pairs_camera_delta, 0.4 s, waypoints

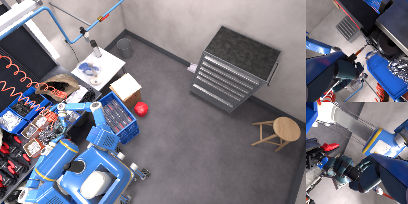R -820 264 1407, -57 81 -12, 81 53 -25, 33, tips 14 23 124, 20 72 125, 4 71 124. L -835 239 1480, -24 -87 44, -97 22 -9, 0, tips 36 -63 103, 20 -36 68, 5 -34 69. Base. Camera 1559, -1 -42 -91

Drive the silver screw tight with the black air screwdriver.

R: position x=+0 y=+0 z=+2 rotation rx=+0.1 ry=+0.0 rz=+0.0 grip=-15 thumb thumb_x=+4 thumb_y=+27 thumb_z=-9 index index_x=+0 index_y=-17 index_z=-4 middle middle_x=+1 middle_y=-10 middle_z=-3 | L: position x=+0 y=+1 z=+1 rotation rx=+0.9 ry=+0.6 rz=+1.5 thumb thumb_x=-1 thumb_y=-3 thumb_z=-1 index index_x=+1 index_y=-11 index_z=-8 middle middle_x=+0 middle_y=-10 middle_z=-12 | base forward=+0 left=+0 turn_left=+0.0
